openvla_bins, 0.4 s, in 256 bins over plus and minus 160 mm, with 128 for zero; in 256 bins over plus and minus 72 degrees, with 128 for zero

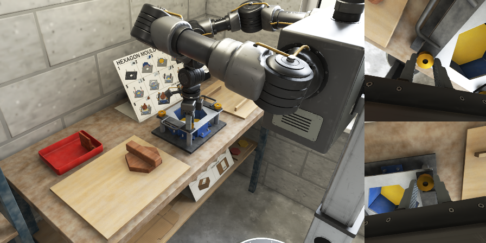R 40 -134 1371, -2 82 57, 55 -47 69, 33. L 31 9 1164, -1 82 57, 28 -54 79, 33. Camera 786, 1 -82 -57

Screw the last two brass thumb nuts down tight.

127 128 128 126 194 173 54 128 128 128 126 194 173 1
